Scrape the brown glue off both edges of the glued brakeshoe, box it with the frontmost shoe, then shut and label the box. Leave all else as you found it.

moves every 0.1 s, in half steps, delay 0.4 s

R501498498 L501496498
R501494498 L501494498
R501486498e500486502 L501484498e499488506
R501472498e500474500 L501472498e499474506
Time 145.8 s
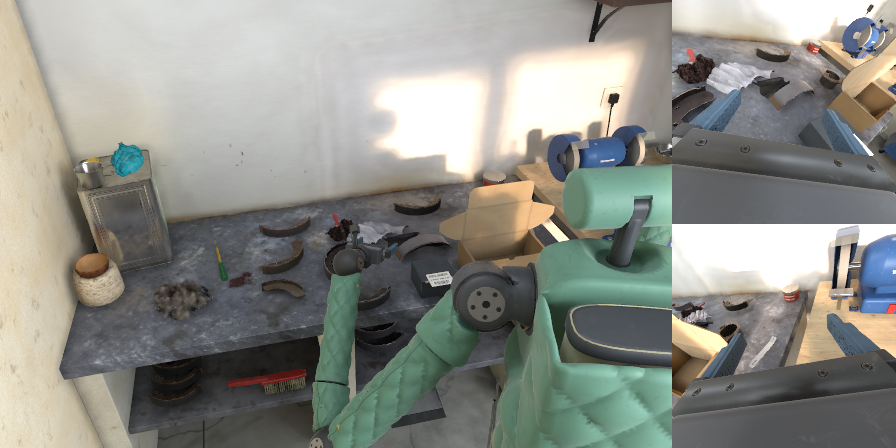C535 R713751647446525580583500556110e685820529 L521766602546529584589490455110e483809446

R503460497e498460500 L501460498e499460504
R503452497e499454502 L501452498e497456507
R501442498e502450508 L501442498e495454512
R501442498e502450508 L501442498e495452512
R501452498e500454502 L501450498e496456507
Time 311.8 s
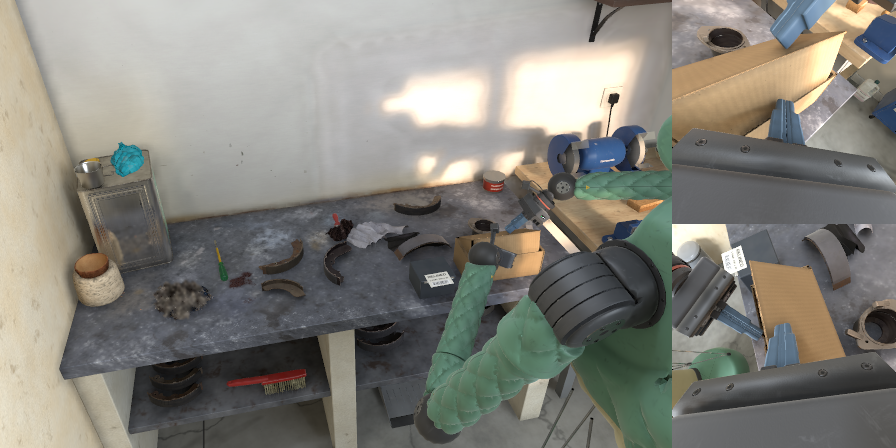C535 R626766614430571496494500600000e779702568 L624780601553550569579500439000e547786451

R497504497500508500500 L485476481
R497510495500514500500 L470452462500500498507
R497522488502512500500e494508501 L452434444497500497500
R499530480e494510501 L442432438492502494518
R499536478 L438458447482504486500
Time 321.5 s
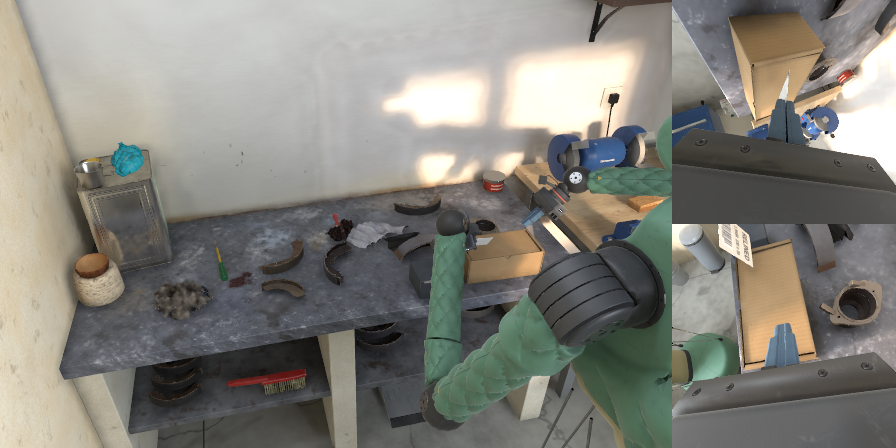C535 R644769626430571490483497598000e785701563 L599765603547566558487440579000e553786460

L501552498485500497500
L498540492474500496500
L500528492474500496500
L501520494476500495500
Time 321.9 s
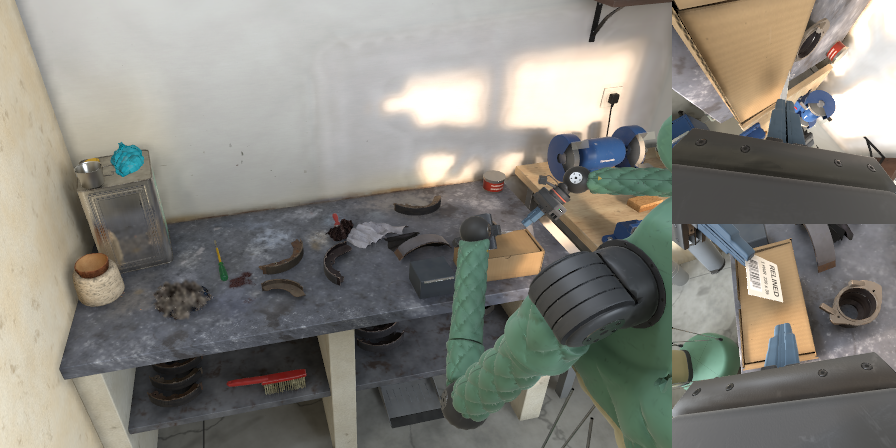C535 R644769626430571490483497599000e785701563 L616768614548554569489426566000e565789461

L499512494485500497500
hold
hold
hold
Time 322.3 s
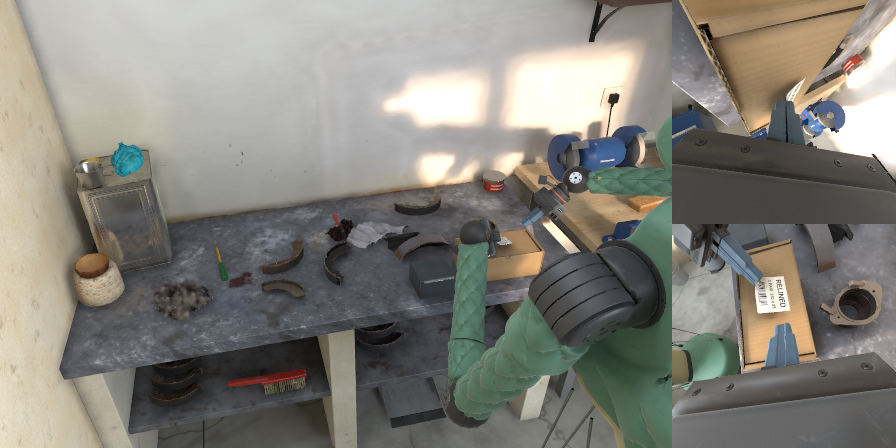C535 R644769626430571490483497599000e785701563 L617777613549561562487435575000e567788463

R478506493
R456516490e460516524
R435528485
R430530484
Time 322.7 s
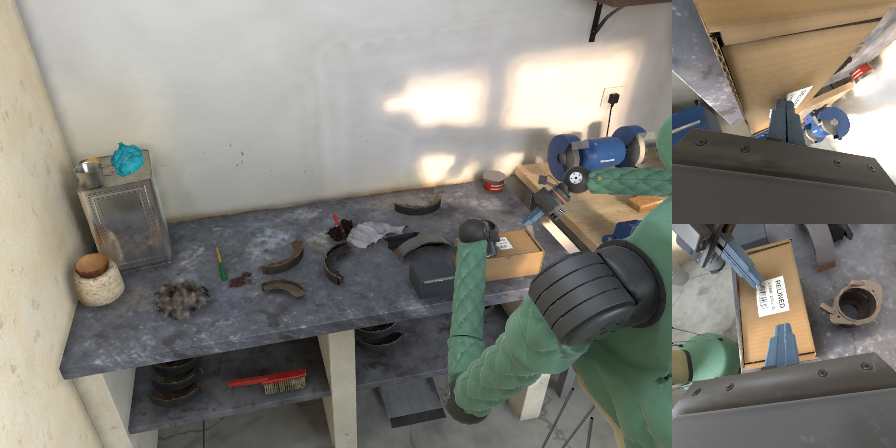C535 R644769626430571490483497599000e785701563 L617780613550566557486441580000e567788465

R441532483
R462528488502498500500
R484526494
R493520497
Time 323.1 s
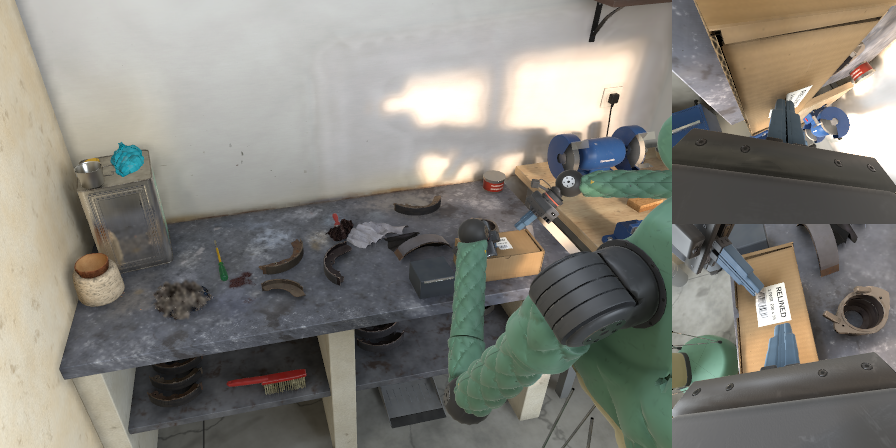C535 R636772625430571490483497598000e780703567 L617780613550565557486441580000e567788465

R500510498
R500502498
hold
hold
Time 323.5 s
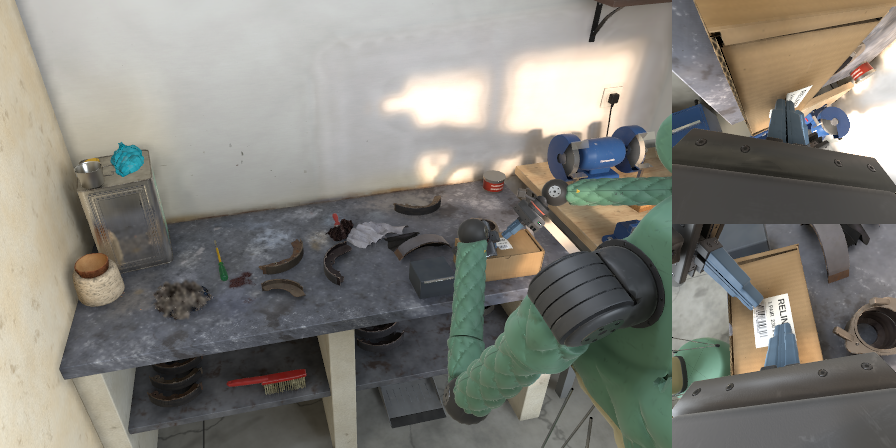C535 R628779623430571490482496598000e773708569 L617780613550565557486441580000e567788465

L499492502500500500513
L497488507
hold
hold
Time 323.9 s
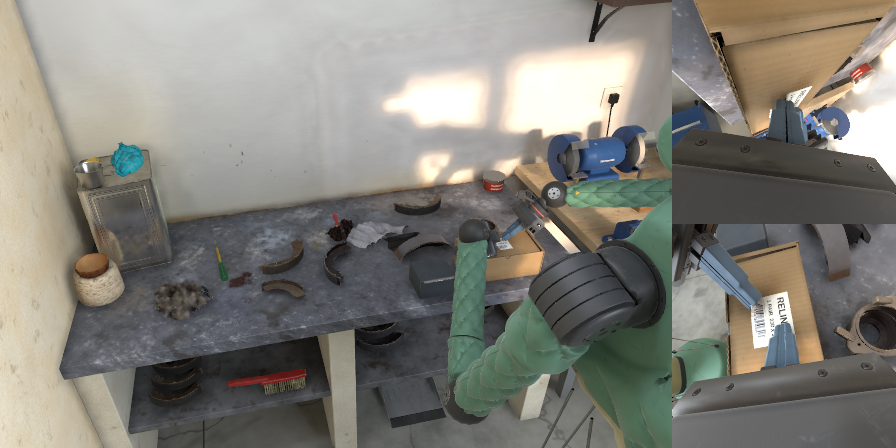C535 R627780623430571490482496598000e773708569 L617780613550566557486441580000e567788465

hold
hold
hold
L497496497
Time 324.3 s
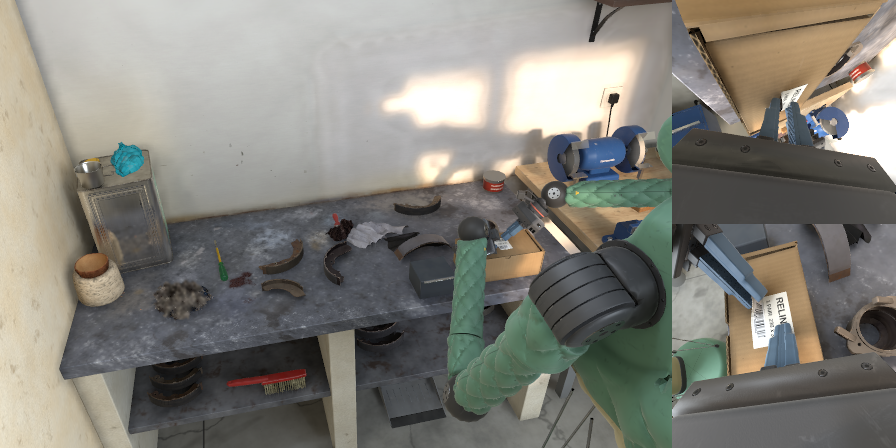C535 R627780623430571490482496598000e773709569 L617779614550566557486441580013e567787466

L492488492
L484480485
L475476483
L468478485
L455488500
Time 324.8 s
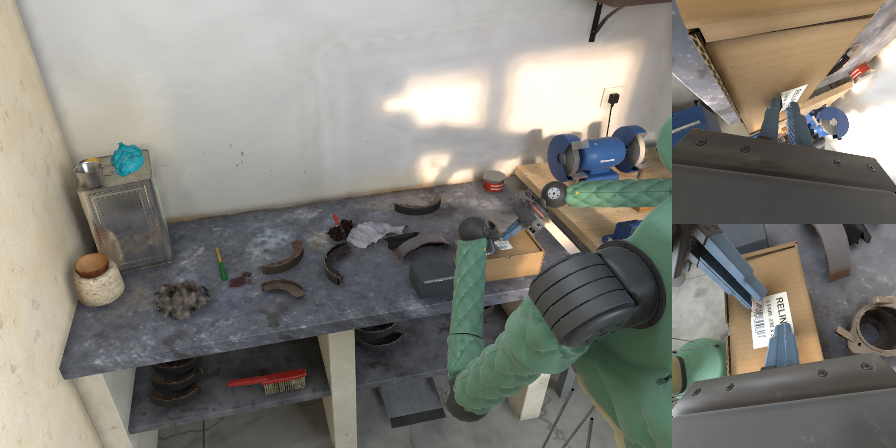C535 R627780623430571490482496598000e773709569 L617779614550566557486441580013e567787466

L446496515
L453510517
L472520511
L488524503
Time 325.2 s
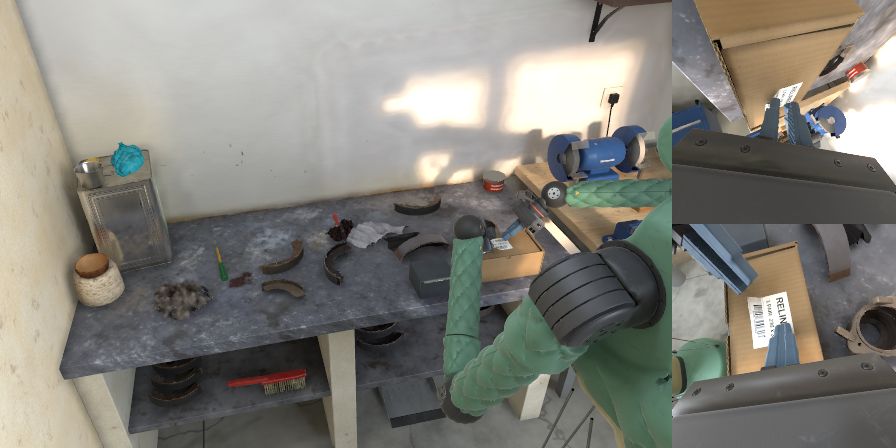C535 R627780623430571490482496598000e773709569 L613775612550566557486441580013e564787465

L496522499
L500514498
L500508498500500500500
hold
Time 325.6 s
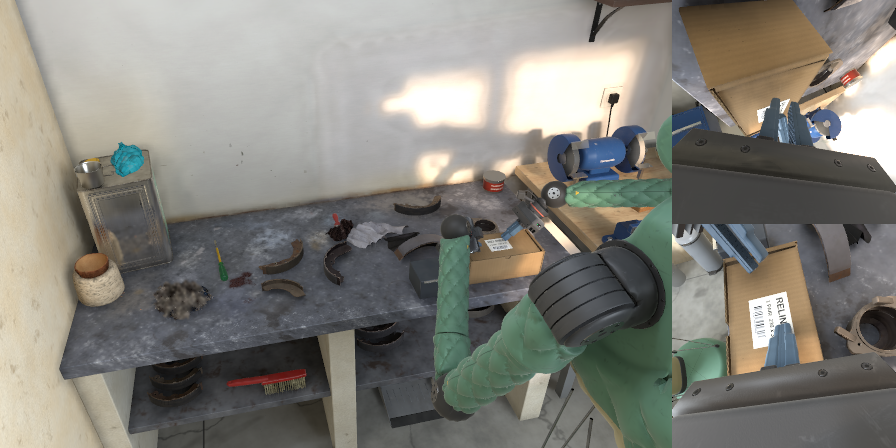C535 R627780623430571490482496598000e773709569 L604776614550566556486442580013e559786466

hold
R497494497
R491488496
R463484490
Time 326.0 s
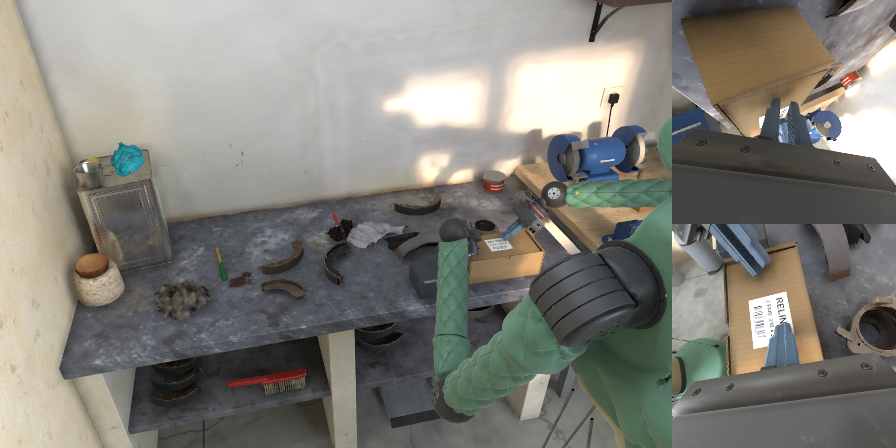C535 R627780623430571490482496598000e773709569 L603779614550565557486441580012e559786465

R435488487 L500504498
R424496485
R437504486
R467508491
R495510497
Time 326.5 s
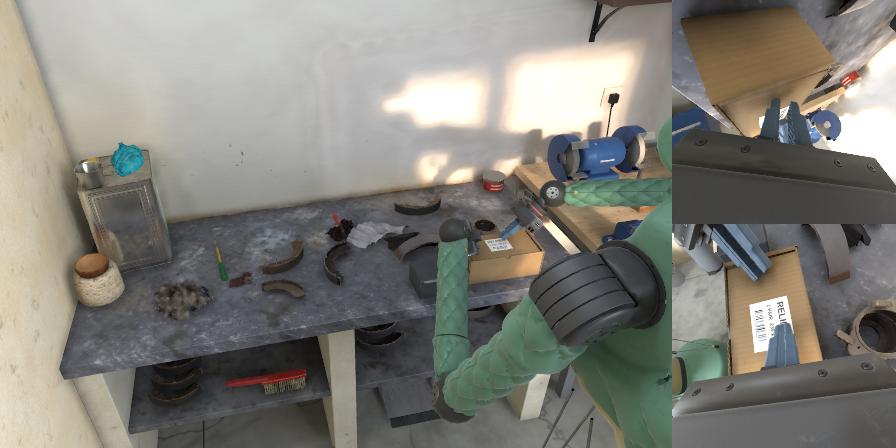C535 R626779623430571490482496598000e771709570 L603779614550565557486441580012e559786465

R523506503
R540502503e517494494
R553502506e526492490
R558502509 L498506499
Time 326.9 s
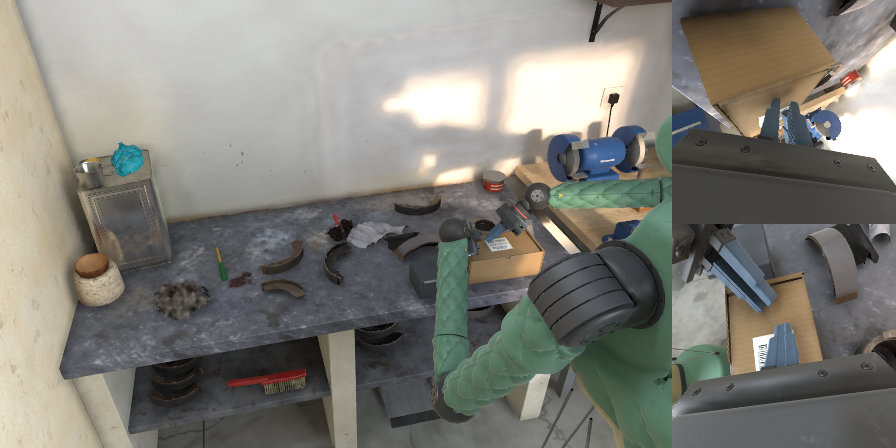C535 R612780620430571490482496598000e762711574 L603779614551565557486441580012e559786465

R558502509
R547502505
R531494499
R501488485
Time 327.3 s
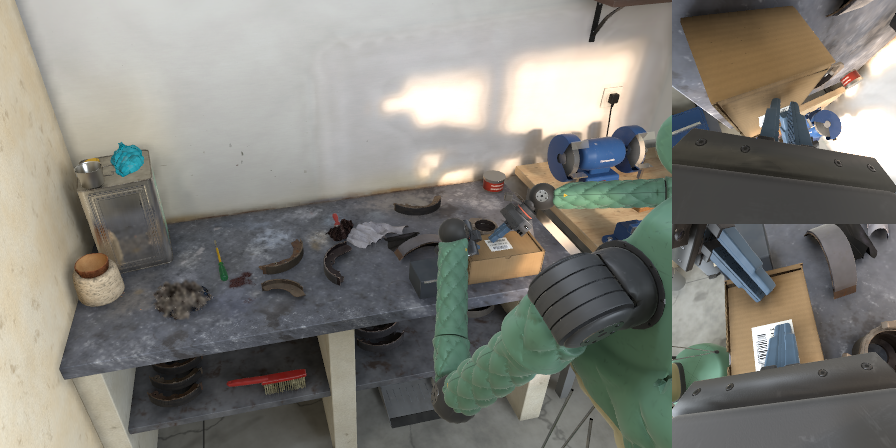C535 R616780621429570490482496598000e767710573 L603779614550565557486441580012e560786465

R465486475500500498500
R435488470
R427496468
R440504473
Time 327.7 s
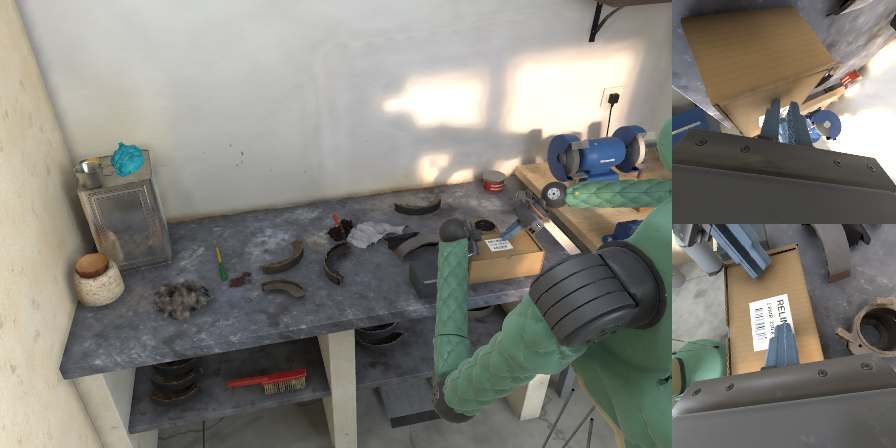C535 R627780622430570490482496598000e773709569 L603779615551565557486441580012e559786465

R469510483
R497510495
R521504501
R538502505
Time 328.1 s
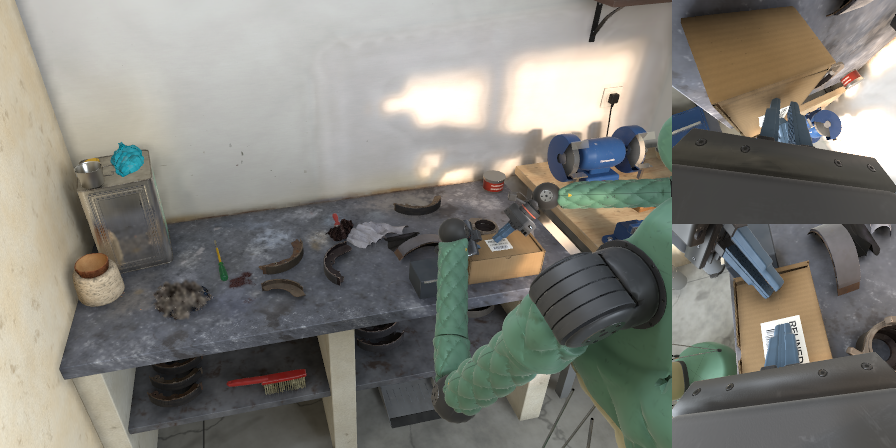C535 R617779617430571490482497598000e767709572 L603779615551565557486441580012e559786465

R551502506
R555502507e528490487
R555502507
R545502506
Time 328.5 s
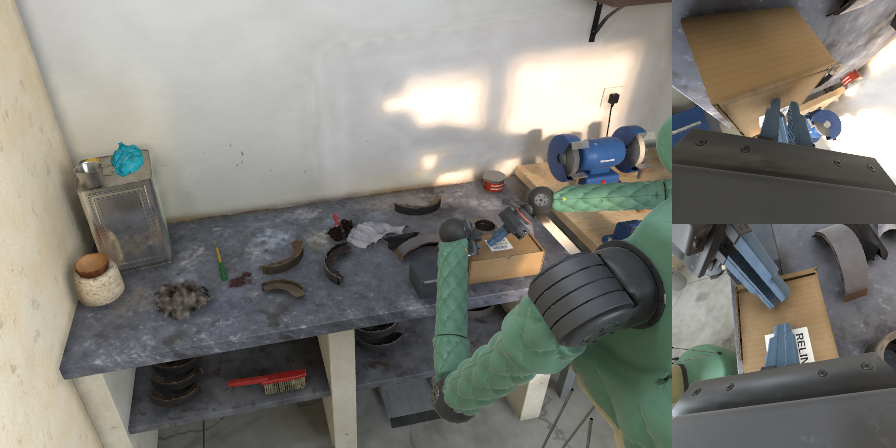C535 R614781616430571490482496598000e766711573 L603779615551565557486441580012e560786465

R526494496
R504488489
R466486477
R435490470
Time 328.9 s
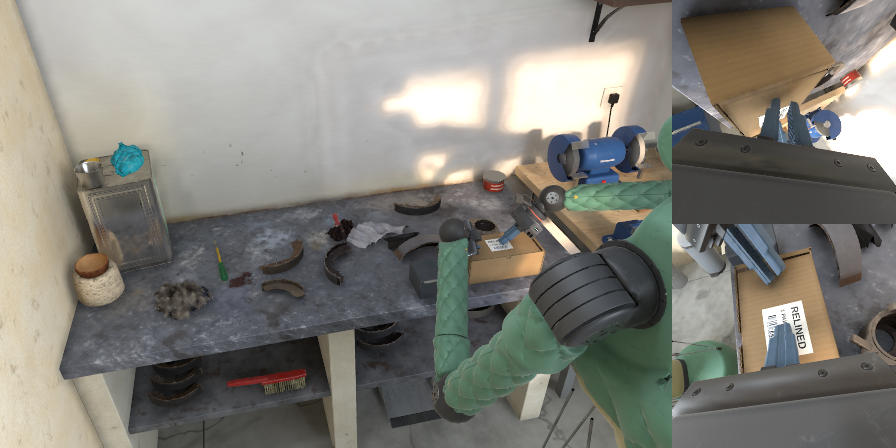C535 R625781618429570490482496598000e773708569 L603779615551565557486441580012e560786465

R426498466
R438504472
R467508483
R495508495
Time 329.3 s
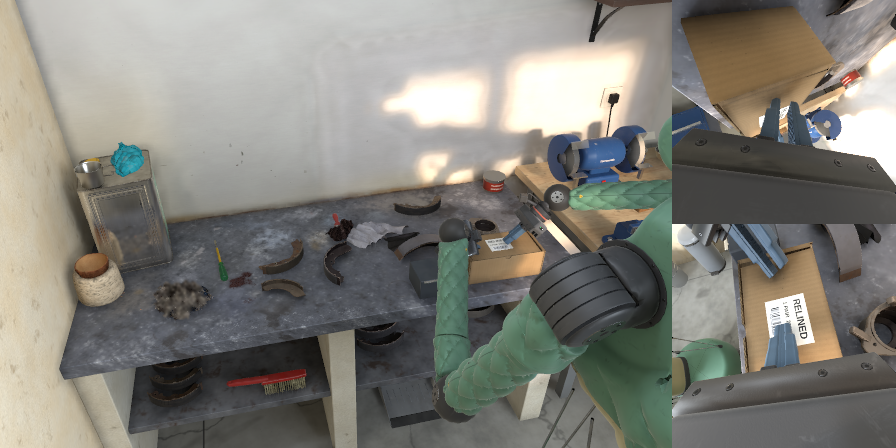C535 R626779616430571490482497598000e774708569 L603779615551565557486441580012e559786465

R523504503
R540502505
R551502506e528492487
R555502507
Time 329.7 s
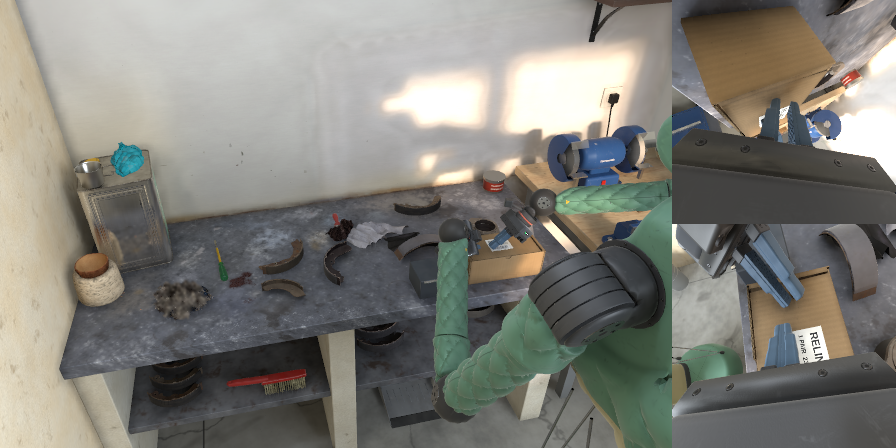C535 R614780611430571490482497598000e767710572 L603779615551565557486441580012e560786465

R556502509
R551502508
R532502505
R515502501
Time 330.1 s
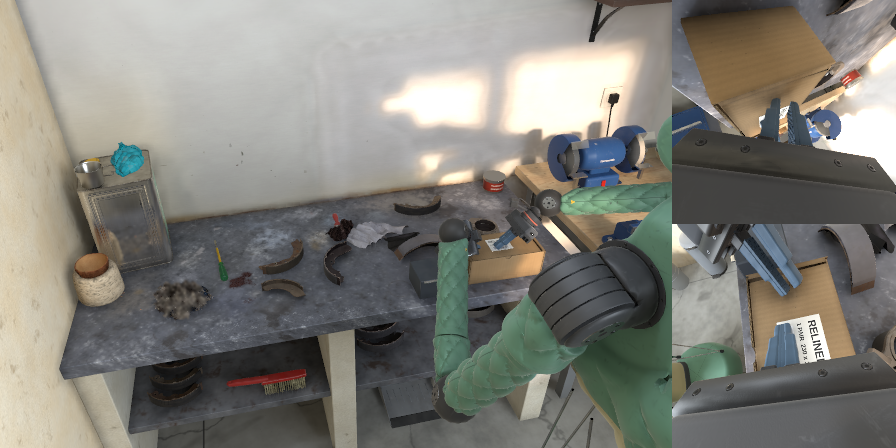C535 R620781612429570490482496598000e771710570 L603779615551565557486441580012e560786465

hold
hold
R506476499501500498510 L492480494499500502504
R512450499501500498527 L487452489499500502521
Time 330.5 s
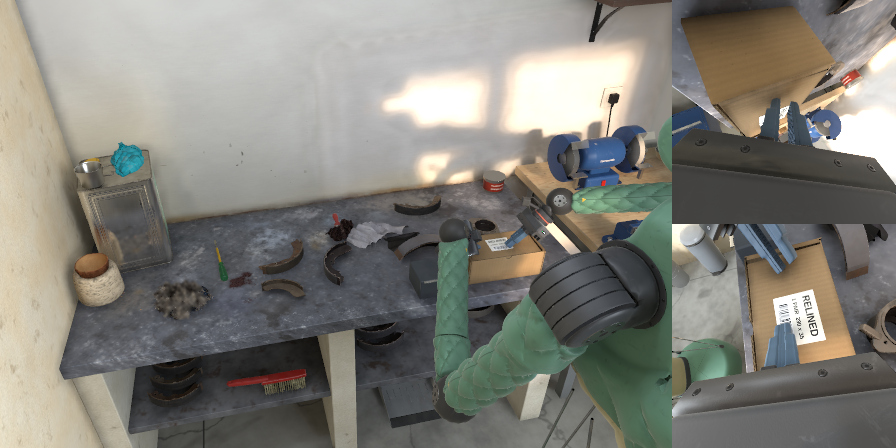C535 R629781613429570490482496598000e777708567 L604779615551565557486441580012e560786465

R527418502 L476422475
R541404500500500500522 L466406461502500501529
R559398498500502500500 L457400451505504505500
R566408491500504500516e552450475 L453408451508512508507e452482507
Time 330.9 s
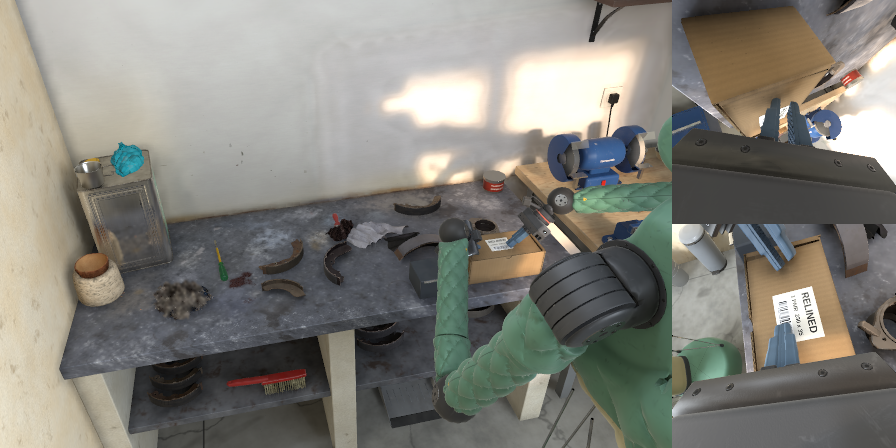C535 R630780614430571490482496598004e778707567 L603779614551565556486442580013e559786465

R579420485500508500500 L450428461513520511500e444478505
R585438478498512500511 L452456472518524514505
R593450470498514500500 L454472478519528518500
R592458464498514500506 L458478479519528518505
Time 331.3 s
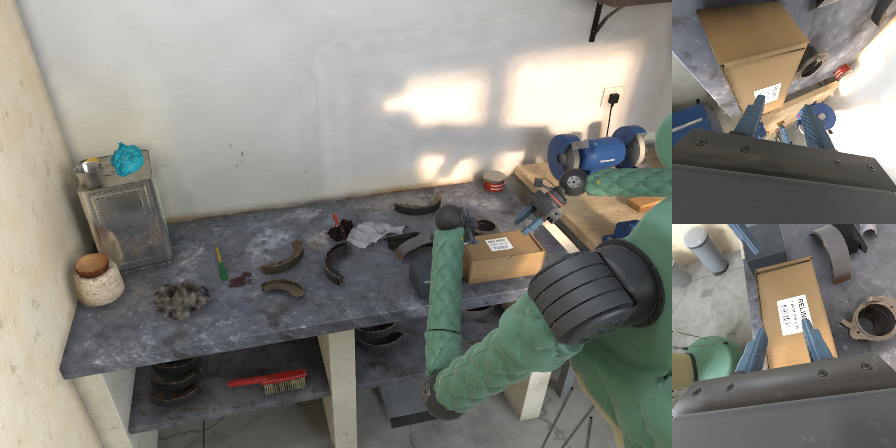C535 R636765615430571490483496598048e787698563 L598764609550565557487441579050e552784465

R579468469498512499500 L458480479521528518500
R560476475498510499500 L458480479521528518505
R529486485 L458480479521528518500
R509494494 L456480480521528520505
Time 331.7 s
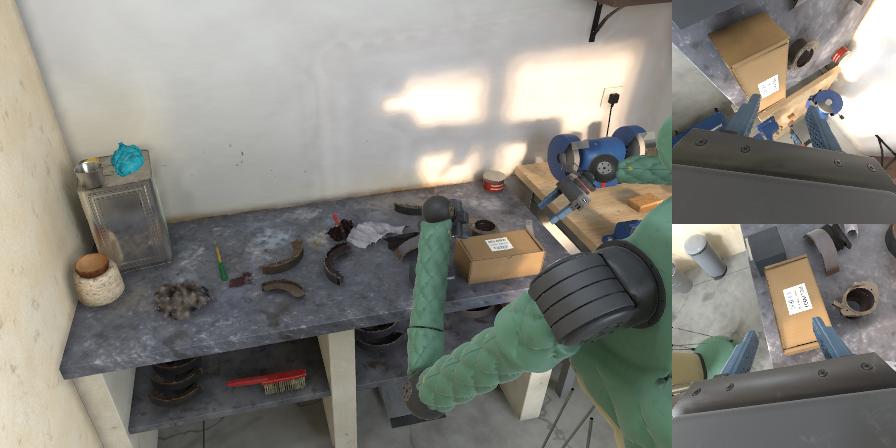C535 R656748610429571496491497600074e803687552 L587751601552565556507431572062e540779463

R498498499 L458482479521528520500
L460482481519528518503
L467482481516524515500
L476484485513518511500
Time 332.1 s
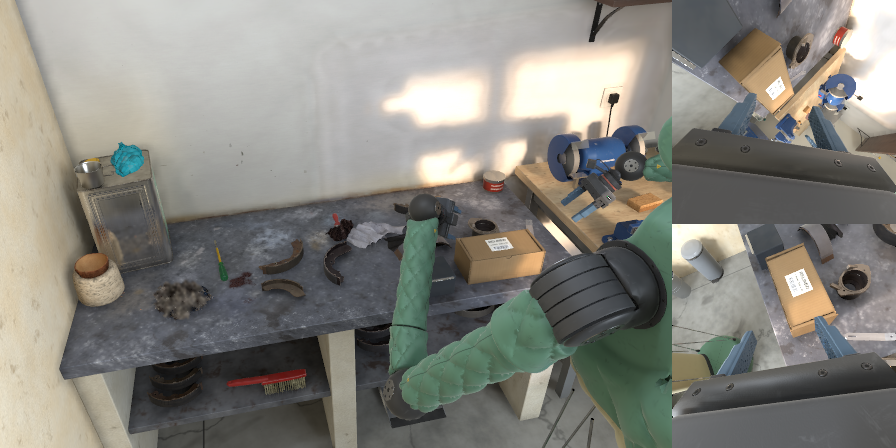C535 R668744606430571500498498600080e813680541 L580747598554564555527425560072e528775460

L487490491
hold
hold
hold
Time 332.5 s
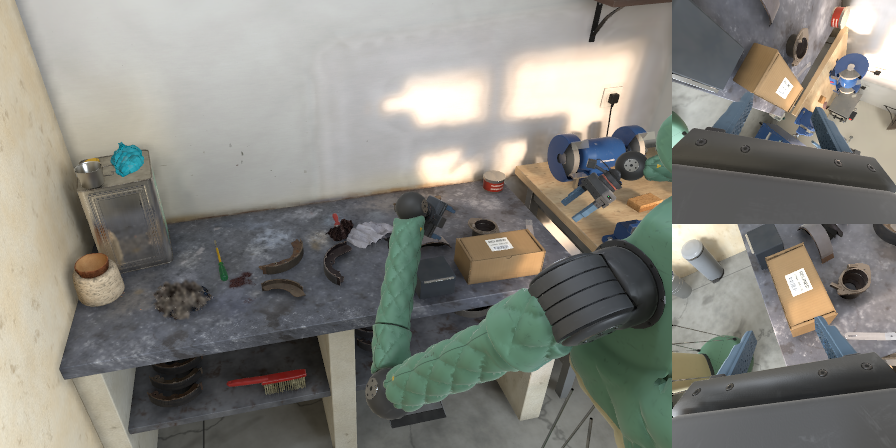C535 R669744606430571500498498600080e813680541 L571743594556564552550423540080e517769457

hold
L499498496502500500500
hold
hold
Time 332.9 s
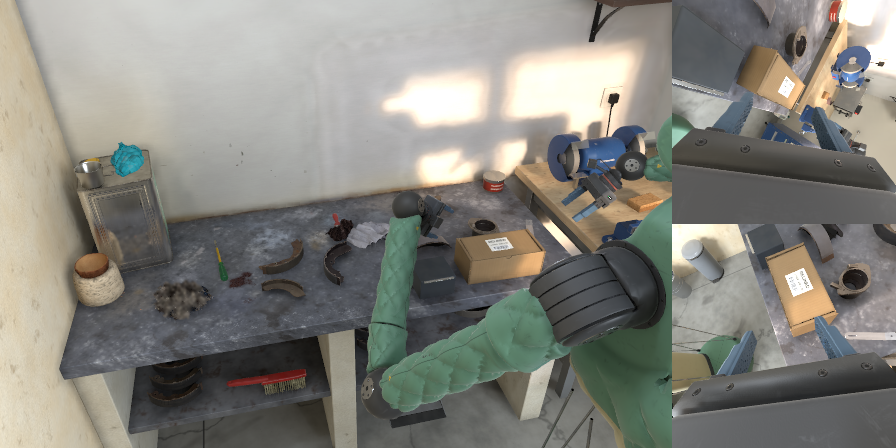C535 R669744606430571500498498600080e813680541 L569742593557564552553423536080e516768456

hold
hold
hold
hold
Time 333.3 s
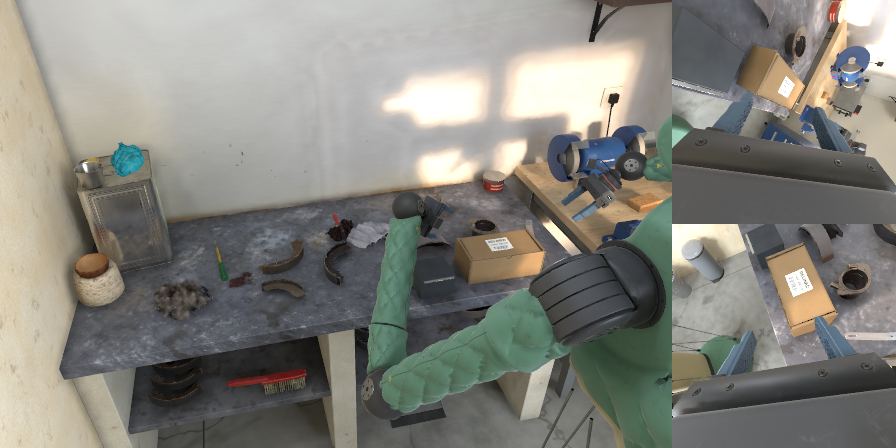C535 R669744606430571500498498600080e813680541 L569743593557563553553423535080e516769455

hold
hold
hold
hold
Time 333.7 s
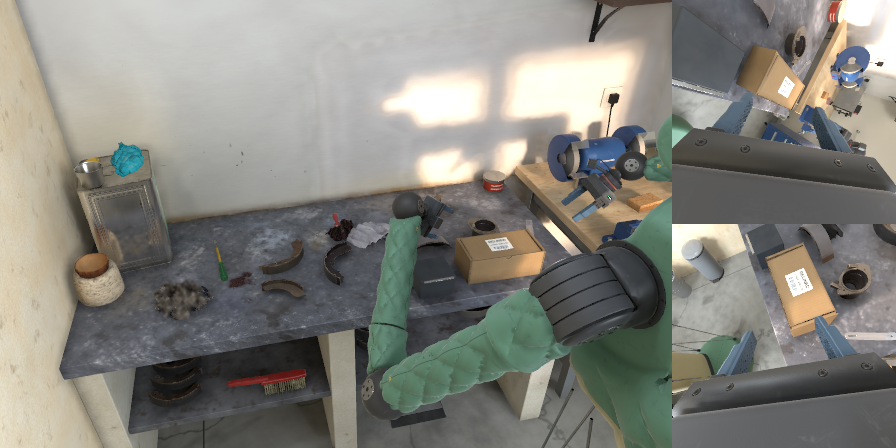C535 R669744606430571500498498600080e813680541 L569743593557563553553423535080e516769455

hold
hold
hold
hold
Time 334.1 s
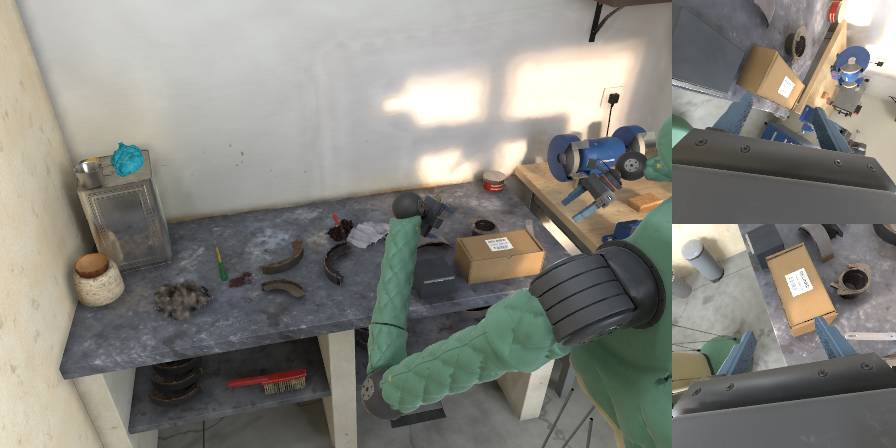C535 R669744606430571500498498600080e813680541 L569743593557563553553423535080e516769455

done
